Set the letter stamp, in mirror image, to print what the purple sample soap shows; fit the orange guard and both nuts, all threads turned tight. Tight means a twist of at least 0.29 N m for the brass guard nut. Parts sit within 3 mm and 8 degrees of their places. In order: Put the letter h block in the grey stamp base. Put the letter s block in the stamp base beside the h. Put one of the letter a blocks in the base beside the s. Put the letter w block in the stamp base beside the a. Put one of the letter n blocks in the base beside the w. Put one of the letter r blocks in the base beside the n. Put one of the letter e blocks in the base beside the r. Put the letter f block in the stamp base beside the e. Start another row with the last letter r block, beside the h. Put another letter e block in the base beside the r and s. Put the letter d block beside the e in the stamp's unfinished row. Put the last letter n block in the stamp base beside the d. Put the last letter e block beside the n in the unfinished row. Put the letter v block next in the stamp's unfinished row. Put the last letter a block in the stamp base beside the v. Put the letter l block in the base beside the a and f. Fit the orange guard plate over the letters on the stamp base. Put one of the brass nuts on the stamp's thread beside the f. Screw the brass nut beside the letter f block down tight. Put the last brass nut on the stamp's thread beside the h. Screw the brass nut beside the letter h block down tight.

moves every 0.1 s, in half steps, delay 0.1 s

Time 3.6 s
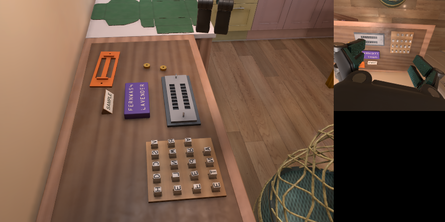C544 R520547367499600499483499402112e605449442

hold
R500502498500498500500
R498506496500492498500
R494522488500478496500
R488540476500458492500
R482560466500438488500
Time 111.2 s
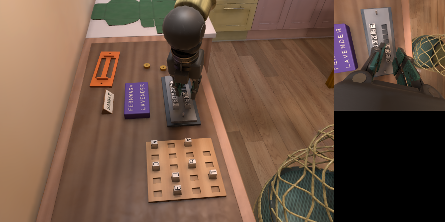C544 R514613391517594529587500450030e559502462

R497500394500612500500e479514440
R495500392500614500500e485508450
R493502392498614500500e491502456
R489500392498612502500e499492458
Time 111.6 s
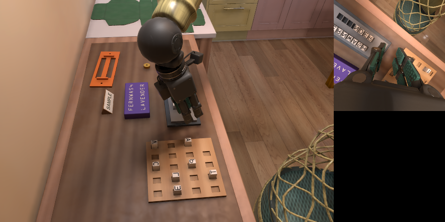C544 R514613371533594511531500405030e556504452

R487500392498612502500e505482456
R485500392498614502500e511472452
R481500394498614502500e517462440
R479498398498612502500e523452428
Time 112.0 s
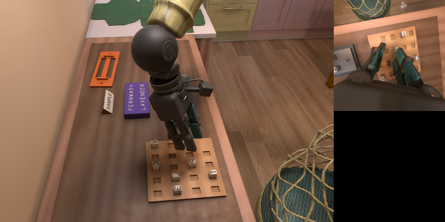C544 R511613344528594480441500419030e558498437

R479498404498608502500e531446412
R483502420498592502500
R487510442498568502500
R490512468500542502500
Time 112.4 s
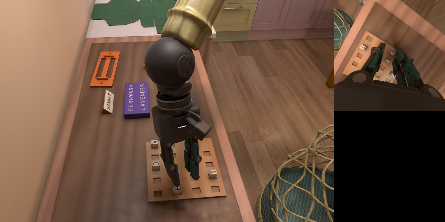C544 R507613325508594466402500478030e564489419

R494514488500520502500
R498512496
hold
R500502502
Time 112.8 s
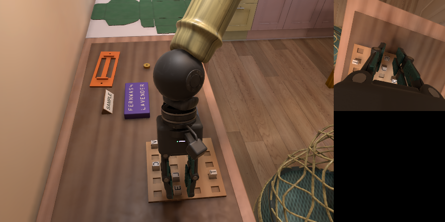C544 R506616322502594466400500492030e565488414

hold
hold
hold
R500504500
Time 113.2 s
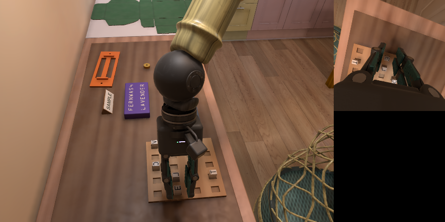C544 R506616322502594465400499492030e565488415

R502508498
R502516498
R500524500
R500522500
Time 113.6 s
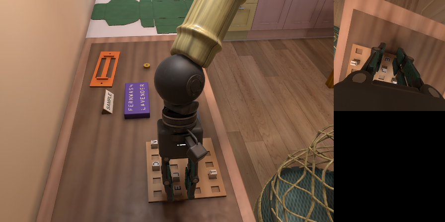C544 R506619322502594466400499492030e564489414

R500514500
hold
R500500500498500500480
hold
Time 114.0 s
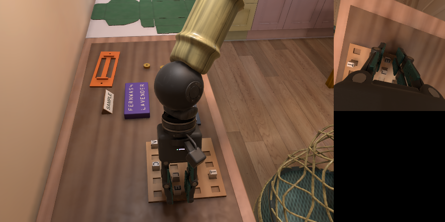C544 R506621322502594465400499492024e563491414

hold
hold
hold
hold
hold
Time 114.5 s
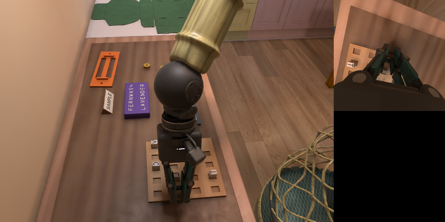C544 R506621322502594465400499492015e563491414

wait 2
R500494500
R500484500
R502466500502498500500e508486510
R502454504502494500500e510482518
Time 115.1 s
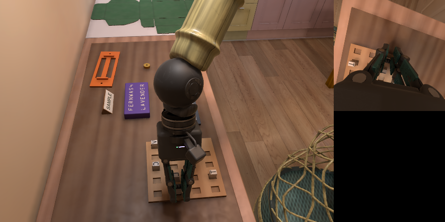C544 R506618322502594465400499491015e564489415

R504456518500482500500e502488536
R508468534500464498500
R513484560500436498500
R517496582500412498500
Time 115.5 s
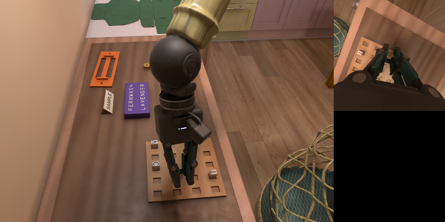C544 R508611329511594468407499464015e562490426

R519500600500396500500e467558602
R518500610500388500500e473556592
R516500614500386498500e481546572
R514500612502386498500e489532556
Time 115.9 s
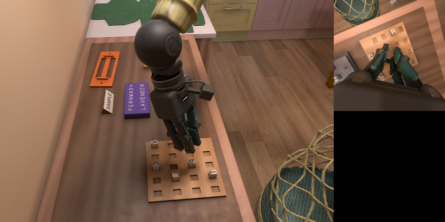C544 R511610352530594484460498408015e557500446

R514502612502386500500e495522548
R510500614502386500500e503510546
R508500616502386500500e509500548
R506500612502384500500e513494552
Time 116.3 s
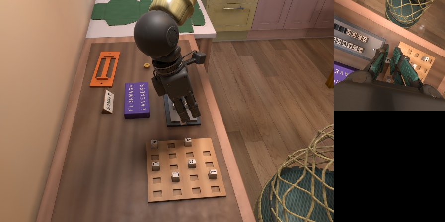C544 R514611373532594509532498405015e557503455

R504498610504384500500e519492560
R503500608504386502500e527488568
R501500602502394502500e533486574
R499500590502404500500e535486574
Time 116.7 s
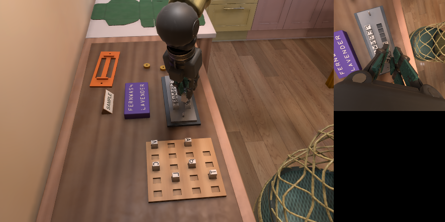C544 R514611400510594531595500469015e563501473

R499502566502428500500e529492560
R499508540502454500500e517500540
R500520518500476500500
R500528506
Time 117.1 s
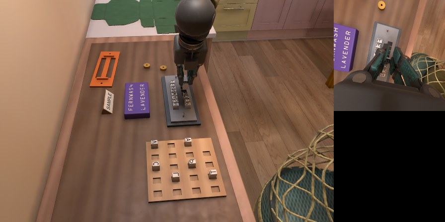C544 R514613410497594533600501507015e567501482

R502524500
R500514500
R500506500
hold
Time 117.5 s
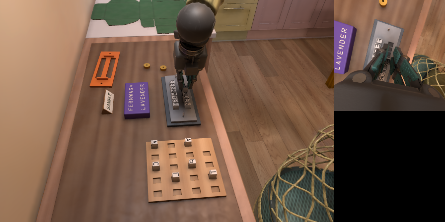C544 R514616410497594533600500508015e566502482

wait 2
R500502498
R500506498502498500500
R500510500
R500510500
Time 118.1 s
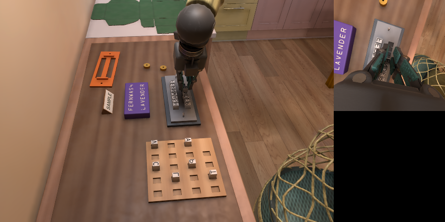C544 R514617410497594533600500508015e566502481

R500510500
R500510498
R502508498
hold
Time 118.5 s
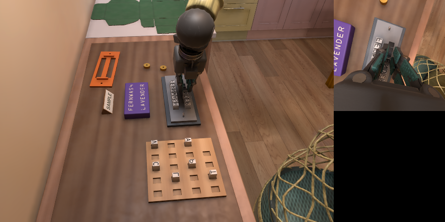C544 R514620410497594534600500508015e565503481

hold
hold
R500500500500500500510
R500500500500500500508
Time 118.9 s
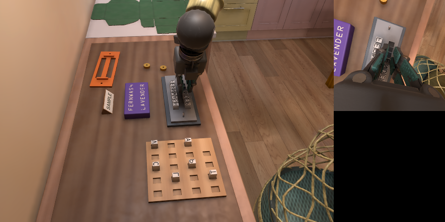C544 R514620410497594534600501508017e565503480

hold
hold
hold
R500494498
R500488498e504500506
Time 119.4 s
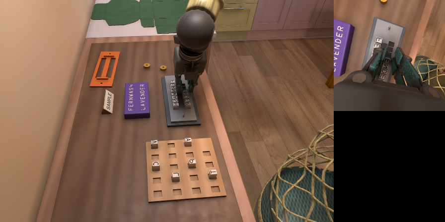C544 R514620410497594534600500508023e565503480

R500476500e508494508
R500468498500500500507e510488506
R494472488
R488484474
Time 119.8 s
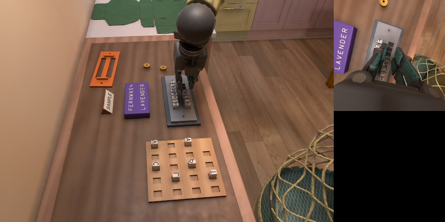C544 R514614409497594534600501508029e566501481

R477494450
R467498428e467512438
R461500411e461520423
R457500403e463520415
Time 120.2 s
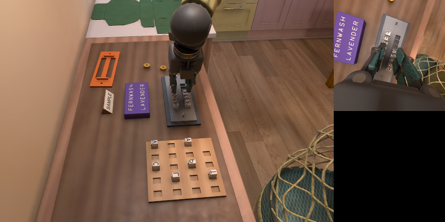C544 R508613397497594534600500508030e560503468

R457500399e465522410
R455500399e469524410
R455500401e473526412
R459500409e477528416
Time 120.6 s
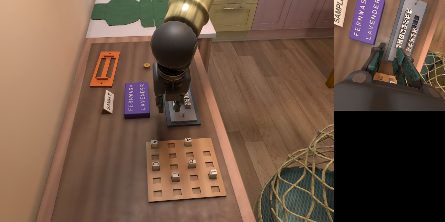C544 R500613379497594534600500508030e555507453

R467504426e483524430
R477510444e487522448
R484514468498500502500
R492518488
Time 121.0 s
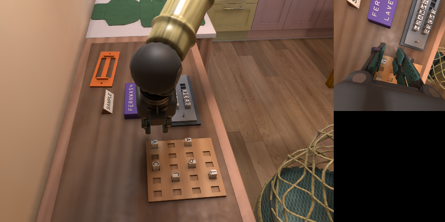C544 R492614361497594534600500508030e550514436

R500512498
R500504500500500500500
hold
hold
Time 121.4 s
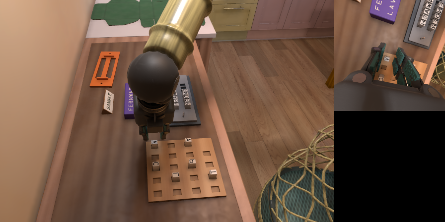C544 R492616360497594534600500508030e550515436

hold
hold
R500502500
R500508500
R500518502
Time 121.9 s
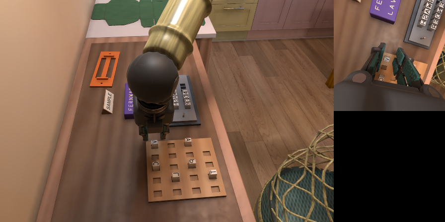C544 R492617360497594534600500508030e550515436

R500524502
R500522500
R500514500
R500506500
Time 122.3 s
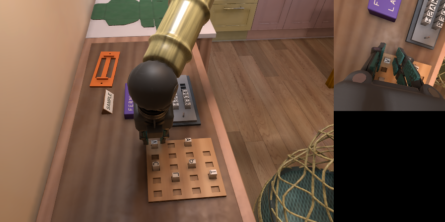C544 R492622361497594534600500508030e549517435

hold
R502500500500500500480
hold
hold
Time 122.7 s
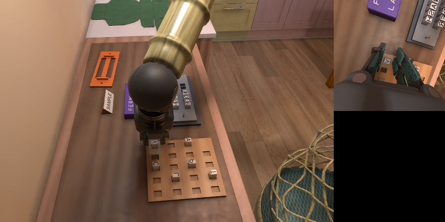C544 R492622361497594534600500508022e549517435

hold
hold
R500494500
R500484500e502496506
R500466500e506488510
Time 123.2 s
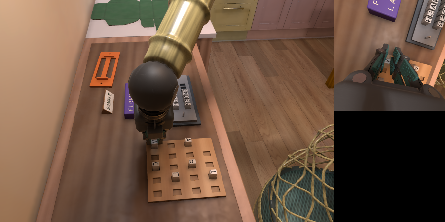C544 R492620361497594534600500508015e549517435

R502454504
R506454516
R514464530
R525482556e515474558
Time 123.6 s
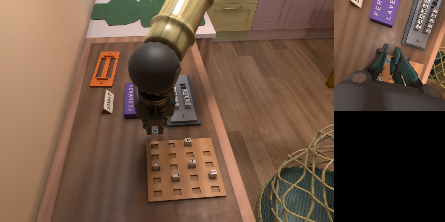C544 R493612364497594534600500508015e552511440

R533494580e519476580
R539500595e523478590
R541498599e529476592
R543498601e533476590
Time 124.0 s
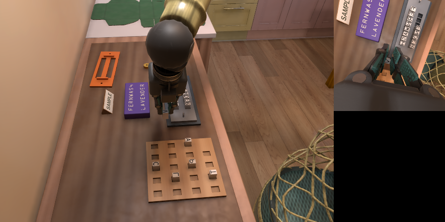C544 R501611383496594533600501508015e557505458

R543500601e535478588
R541500599e539482589
R539500595e539486585
R535500580e537488571
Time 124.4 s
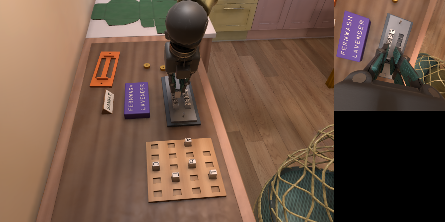C544 R510611404497594533600501508015e565501477

R525500562e529492552
R515510536
R506518516
R502526506
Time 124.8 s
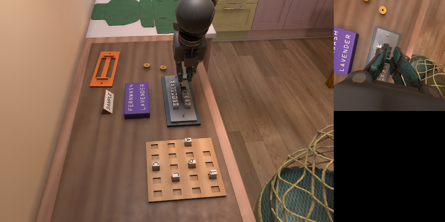C544 R514613414497594533600500508015e569501485

R502526502
R500516500
R500506498
hold
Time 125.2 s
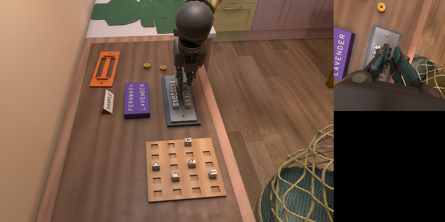C544 R514617414497594534600500508015e568502484

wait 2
R500502498
R498506498
R498508500498500500500
R500508500
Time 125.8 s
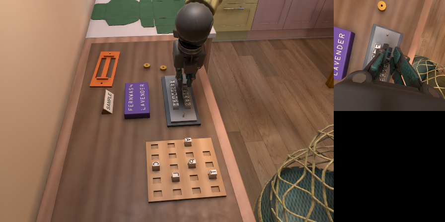C544 R513618414497594533600500508015e567503484

R500508500
R500510498e494510502
R500508498
hold
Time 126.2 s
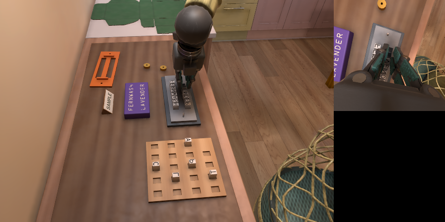C544 R513620414497594533600500508015e566504485

hold
hold
R500500498500500500510
R500500498500500500508
hold
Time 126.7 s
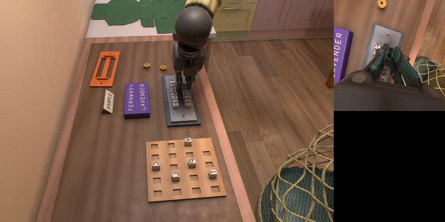C544 R513620414497594533600500508015e566504484

hold
hold
hold
hold
hold
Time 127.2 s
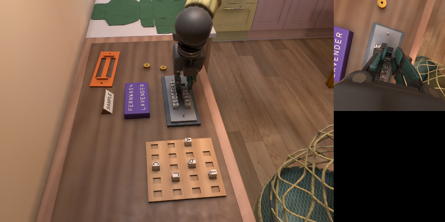C544 R513620414497594533600500508023e566504484

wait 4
R500496500
R500490500
R502482500
R502470500
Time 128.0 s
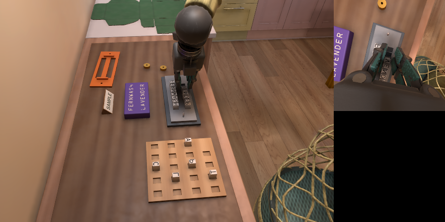C544 R513619414497594533600500508023e567504485

R500468496500508500507
R502476488500520500500e500494492
R504490474500542500500e488502476
R509498458500570500500e477506456
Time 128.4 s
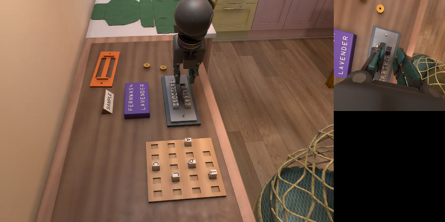C544 R514613413499594533600501501030e568501484

R509500444500592500500e473508450
R511500434500604498500e475508452
R509500430500610498500e481506458
R509500426500614500500e486504468
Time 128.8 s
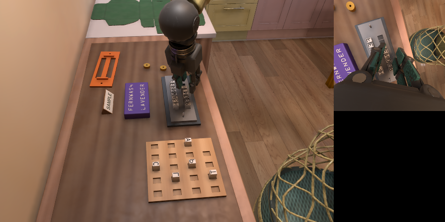C544 R516613402519594527581500442030e563502475

R507500424500614500500e492500478
R503500424498614500500e498492484
R501500424498612500500e504484486
R497498424498612500500e510474484
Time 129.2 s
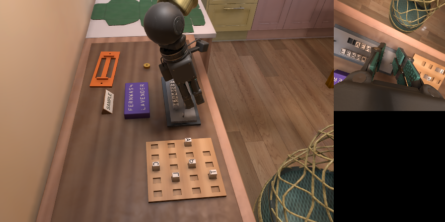C544 R517613383534594500500500400030e561501467

R495498424498614500500e514464480
R493500426498614500500e520452468
R493500430500612502500e525440452
R491498434500608502500
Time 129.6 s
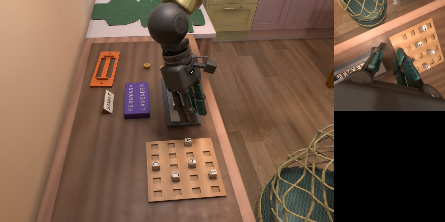C544 R516613367523594474426500433030e565491459

R491500446498592502500
R493508462498568502500
R494514478500542502500
R500516490500518500500
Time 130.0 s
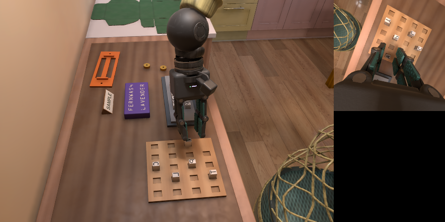C544 R514614356504594466401500487030e570480444

R500512498
hold
R500500500500500502500
hold
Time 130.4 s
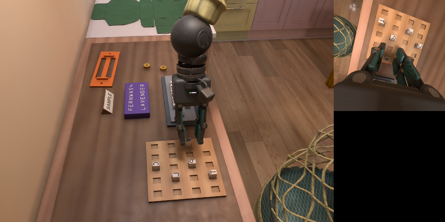C544 R514616356503594465400500492030e569481443

hold
hold
R500504500
R500508498
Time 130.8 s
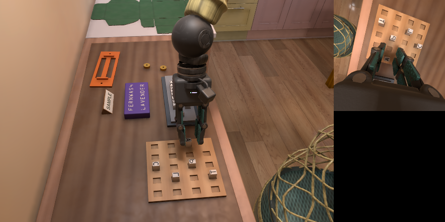C544 R514616356502594465400499492030e570480443

R500518498
R498524500e486520506
R500522500e488518508
R500514502498500500500e492510502
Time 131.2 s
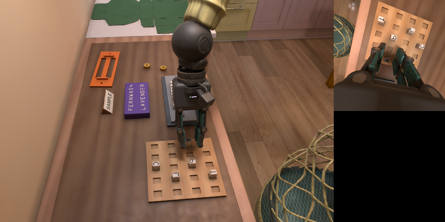C544 R514620356502594466400499492030e567484443

R502506500e498504498
R500502498500500500480
hold
hold
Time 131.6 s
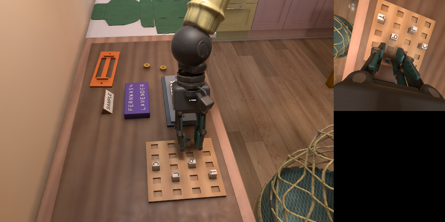C544 R514622356502594465400499492027e567484443

hold
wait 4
R500498500
R500492500
R500484500
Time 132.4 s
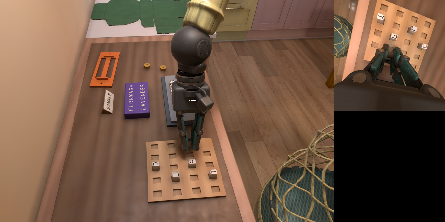C544 R514622356502594465400499492015e567484443

R502468500
R502454502500496500500
R502454512500482500500
R504466522500464500500e495514556
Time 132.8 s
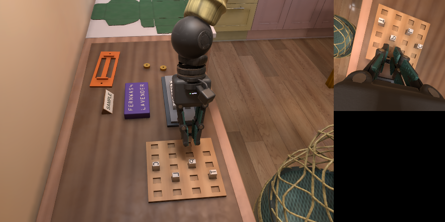C544 R514615356502594465400499491015e570481444

R505484542500436498500e479546580
R507494558500412498500e471566586
R509500570500398500500e471572578
R509500576500390500500e473566560
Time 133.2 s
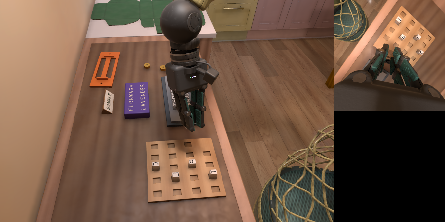C544 R515610366519594471419499441015e566492463

R507502578500386500500e477556542
R505502580502384500500e484542526
R503502580502386500500e490530518
R501500580502386500500e496518516
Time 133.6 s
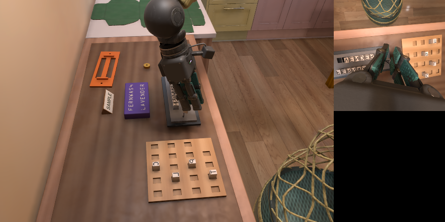C544 R516611381533594491479498402015e563500470

R497500580502386500500e502510518
R495500578502386500500e508502522
R495500578502384500500e514498530
R491498576502386502500e519494540
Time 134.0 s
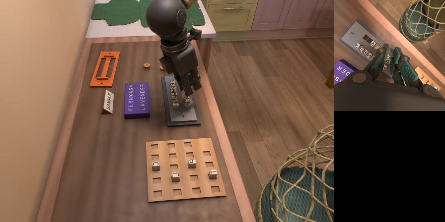C544 R516611401526594521567498426015e564503477

R491498570502392502500e525494548
R491500560502402502500e527494550
R493504544502426500500e521498540
R496508528500452500500e514500528
